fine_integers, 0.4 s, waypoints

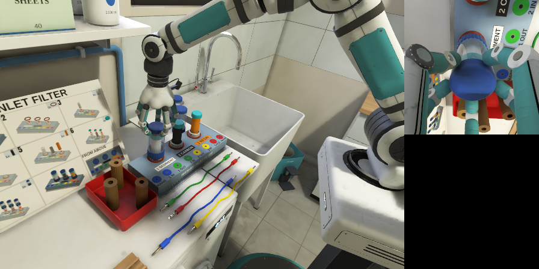R 664 19 169, 0 0 -100, -40 92 0, 53, tips 0 -34 147, 33 -12 147, 21 29 147, -20 28 147, -32 -10 147. Base. Camera 350 576 599, 23 -79 -57, -92 -36 14
66396,1864,16925,6420,-30728,-43,5300,0,-3359,14697,3327,-1169,14722,2118,2850,14691,-2002,2796,14678,-3168,-1030,14678,0,0,0

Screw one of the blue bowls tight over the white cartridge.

66332,1901,16837,-7138,-30560,-32,3323,0,-240,12872,-841,308,11956,-493,-656,11959,462,-700,11985,859,241,11946,-5,-3,1
